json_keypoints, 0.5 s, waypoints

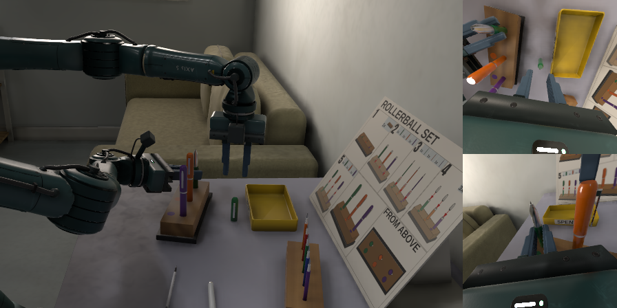R 548 169 81, 96 19 -19, 20 -98 1, 13. L 619 80 125, 0 0 -100, 93 -36 0, 30. Base. Camera 358 -798 548, 25 89 -39, 97 -25 5
{"right": {"points": [432.2, 146.5, 103.7, 544.5, 185.2, 80.4, 550.9, 153.1, 80.8]}, "left": {"points": [618.9, 80.1, 245.2, 641.8, 71.4, 125.1, 595.5, 89.3, 125.3]}, "base": [0.0, 0.0, 0.000]}

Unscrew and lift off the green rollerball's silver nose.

{"right": {"points": [432.4, 145.9, 104.7, 545.7, 178.7, 80.2, 549.7, 158.8, 80.4]}, "left": {"points": [559.3, 157.8, 290.8, 582.2, 149.0, 170.7, 535.8, 166.9, 170.9]}, "base": [0.0, -0.3, 0.000]}
